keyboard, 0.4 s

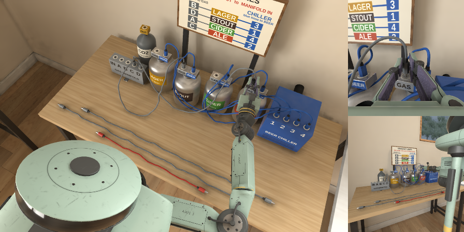R 349 904 726, 30 -6 95, 95 -2 -30, 15. Base. Camera 1950, 1 85 52, 100 -1 0

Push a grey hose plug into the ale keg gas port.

> f22 s1 k2 j1 x15
